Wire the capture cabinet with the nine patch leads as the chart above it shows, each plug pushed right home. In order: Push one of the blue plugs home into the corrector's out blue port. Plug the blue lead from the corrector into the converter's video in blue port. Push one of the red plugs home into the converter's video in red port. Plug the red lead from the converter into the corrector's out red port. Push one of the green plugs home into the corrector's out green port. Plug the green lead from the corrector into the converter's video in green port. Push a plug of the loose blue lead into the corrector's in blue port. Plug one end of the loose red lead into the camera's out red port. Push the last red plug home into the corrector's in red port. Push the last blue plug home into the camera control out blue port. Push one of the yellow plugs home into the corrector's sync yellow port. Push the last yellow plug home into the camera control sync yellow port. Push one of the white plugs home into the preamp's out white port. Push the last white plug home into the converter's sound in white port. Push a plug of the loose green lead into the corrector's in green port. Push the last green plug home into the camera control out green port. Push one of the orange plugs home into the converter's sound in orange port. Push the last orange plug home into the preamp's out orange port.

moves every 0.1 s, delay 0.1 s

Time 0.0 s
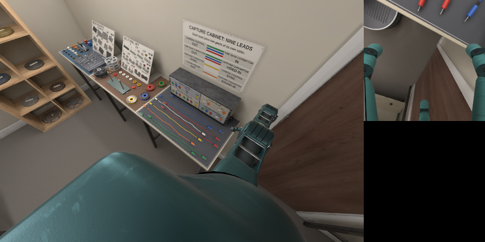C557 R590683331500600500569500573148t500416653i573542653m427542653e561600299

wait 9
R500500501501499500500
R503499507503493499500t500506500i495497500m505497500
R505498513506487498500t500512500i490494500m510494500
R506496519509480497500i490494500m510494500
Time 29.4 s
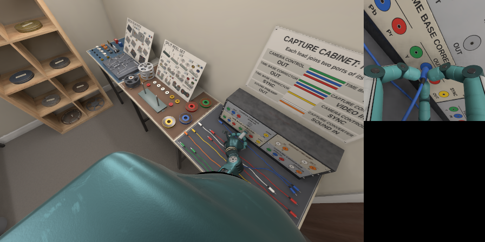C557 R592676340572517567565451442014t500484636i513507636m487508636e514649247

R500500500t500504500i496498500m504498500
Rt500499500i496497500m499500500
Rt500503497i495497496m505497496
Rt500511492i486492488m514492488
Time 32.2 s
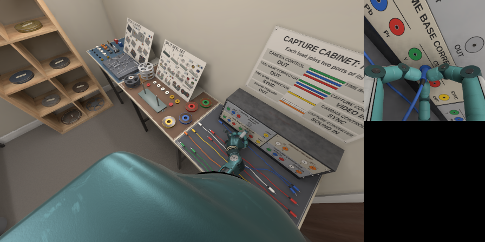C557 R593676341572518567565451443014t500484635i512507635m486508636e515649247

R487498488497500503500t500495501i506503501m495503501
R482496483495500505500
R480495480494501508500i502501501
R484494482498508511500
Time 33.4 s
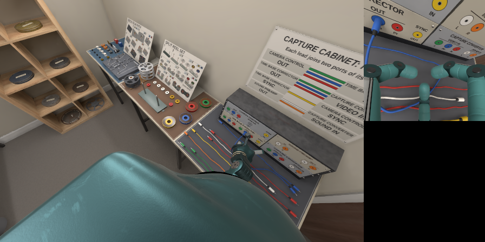C557 R597668304572566521532496405026t500479636i518510636m481511636e509649242

R542495454506526522500
R543497455505526522500
R544499457505527522500
R544501460506529523500
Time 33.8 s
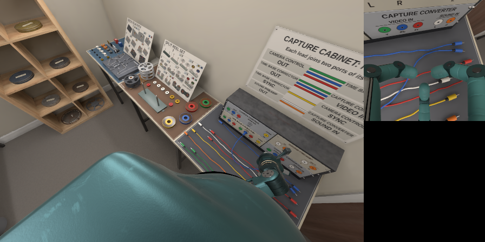C557 R614667284551586503492509401026t500479636i518511636m481511636e529647247

R543504465506529524500
R538507474506528524500
R530510483506527522500
R521510493504522517500
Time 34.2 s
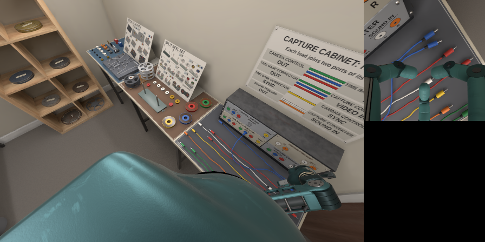C557 R631671269513599498444505417026t500479636i518511636m481511636e553637248

R513509499503516513500
R505506502502509507500
hold
hold
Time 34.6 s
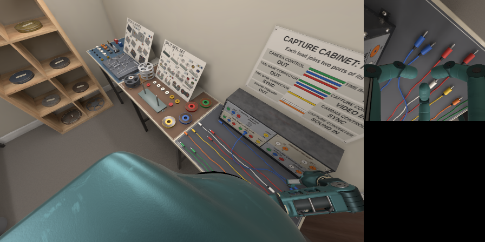C557 R635673269500600500431500427026t500479636i518511636m481511636e559632248

hold
R496504498497501502500t500497500i503502500m498501500
R493508497495503505500t500492500i507504500m493504500
R492510497494503506500t500487503i512507504m488507504
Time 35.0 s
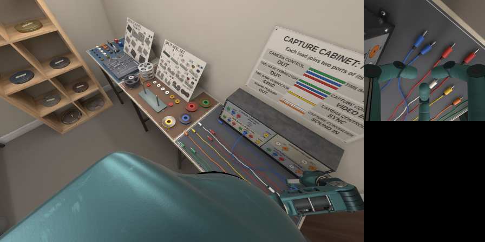C557 R634674268497600497431496428028t500477636i519511636m481511637e559632249

R493510496493503506500t500486509i515509512m485509512
R492510496493503506500t500486514i511506513m486508514
R492510496494503506500i509505510
R496512498i504502505
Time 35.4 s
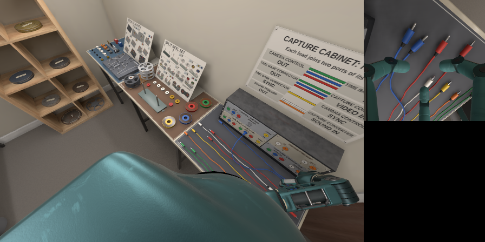C557 R630679266488599488428483433064t500460647i535520648m464521649e560631251

R500514500499500501500
R500511501
R501506501500500500500t500499500
R501503499
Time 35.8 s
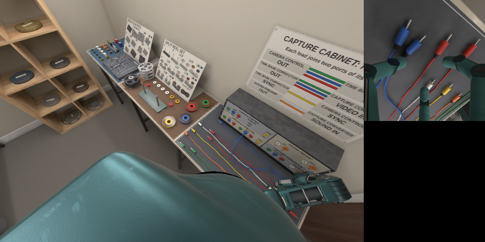C557 R629684266486598486428480433070t500458651i538522651m462522651e560631251

R502501497t500498501
R505501491
R509501485
R512501481
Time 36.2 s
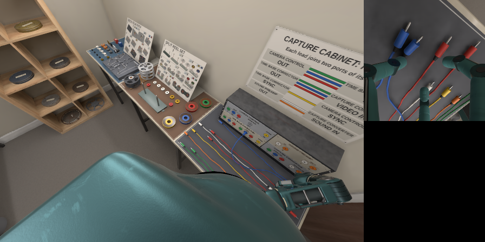C557 R631684264486598486428480433070t500457651i538522651m462522651e562630249

R513501479t500498500
R512501479
R511501481
R506501489
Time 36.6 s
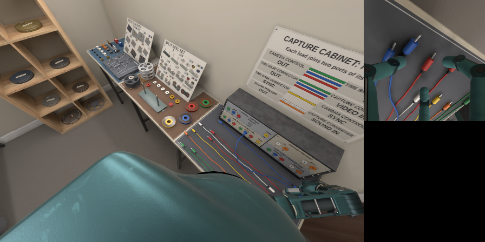C557 R637684255486598487428480433071t500456651i538522651m462522651e567627246

R501500498
R500499501
R500496501t500500501
R500489501
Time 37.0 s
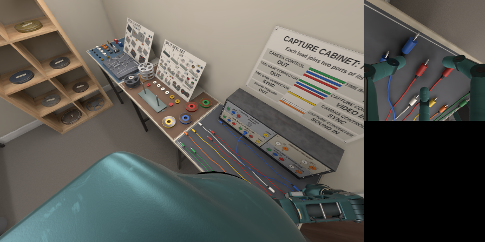C557 R637683254486598486428480433071t500455651i538522651m462522651e567626246

R501483501500501499500t500504496i498499496m503498496
R507483504503505496500t500508491i493496489m508496489
R514486507507509492500t500512486i490494486m510494486
R518487508508510490500t500511489i490494489m510494489
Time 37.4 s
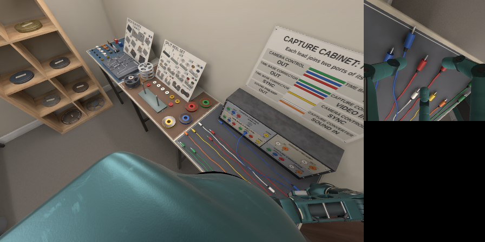C557 R640677256491599492423488438055t500464643i531518642m470518642e566627245

R517488507508510490500t500509493i491495494m509495494
R510493505505506494500i491495498m509495498
R503498502502502498500i495497499m505497499
Rt500502499i496497500m504498500
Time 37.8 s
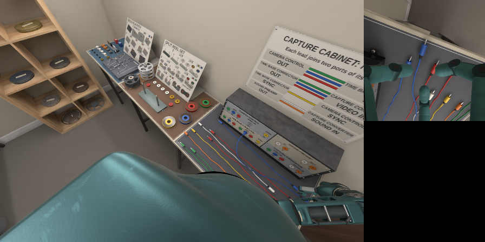C557 R645673258500600500417500445035t500472637i522513637m479512636e565627245

Rt500505500
R500502500t500503500i499500500m501500500
R501512500500498500500t500504499i498499498m502499498
R503523500500497500500t500501500i499500500m501500500
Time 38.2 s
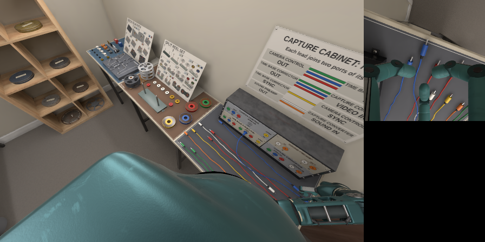C557 R645674258500600500417500445029t500476637i519511636m481511636e565627245

R504528500500497500500t500501500i498499500m501499500
R504527500500496500500t500502499i496498499m504498499
R503523500t500501500i499500500m501500500
R501517499i501501501m499500501
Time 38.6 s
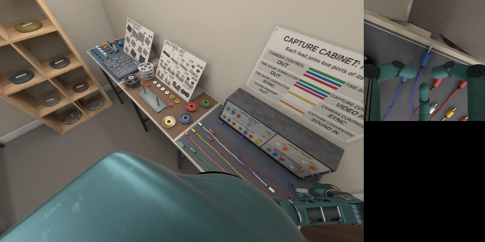C557 R647686258500600500420500440024t500478636i517510636m483510635e567626245

R500512499t500500501i502501501
R499509500
R500505500
hold
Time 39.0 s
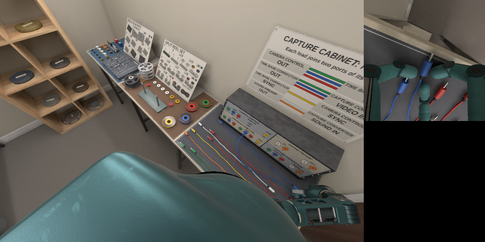C557 R647691258500600500420500440026t500478636i518510636m482511636e567626244

R500500500
Rt500503500i498499500m502499500
Rt500506500i496498500m504497500
hold
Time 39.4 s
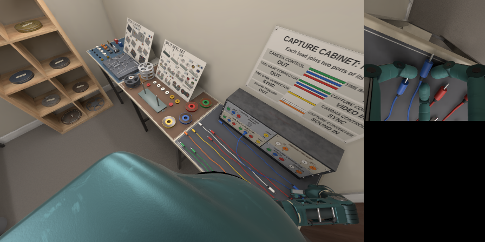C557 R647691258500600500420500440022t500481636i517510636m483510637e567626244

Rt500504500i496498500m504497500
Rt500504500i496498500m504497500
Rt500499500i499500500m504497500
Rm505497500
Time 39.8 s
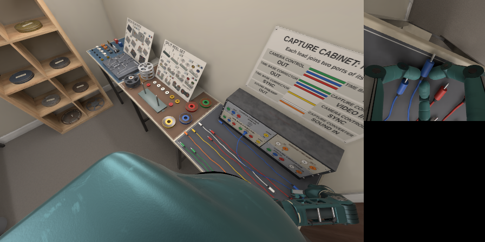C557 R647691258500600500420500440015t500485637i514508637m487508637e567626244

Rm505497499
Rm505497500
Rm505497500
Rm505497500
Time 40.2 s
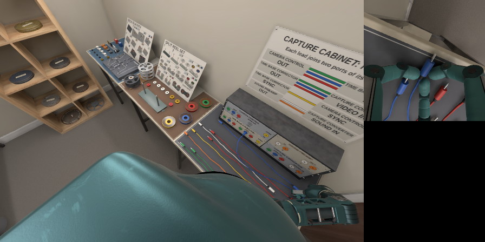C557 R647691258500600500420500440012t500483637i514508637m492505637e567626244

Rm505497500
Rm505497500
Rm505497500
Rt500503498i497498498m502499497
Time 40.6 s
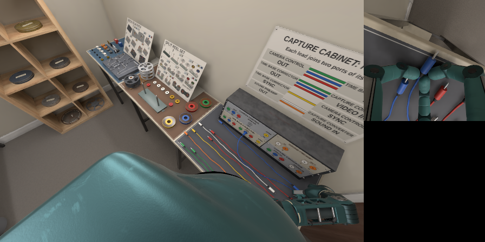C557 R647691258500600500420500440009t500482637i514508637m496502637e567626244

Rt500506497i494496496m505497495
Rt500508496i491495495m507496493
Rt500505498i495497498m504497496
R500500500
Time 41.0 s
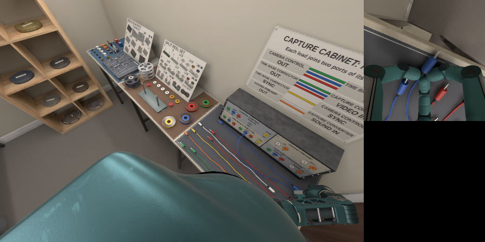C557 R647691258500600500420500440003t500485636i510506634m498501636e567626244

Rt500504498m505497496
hold
Rt500505498
hold
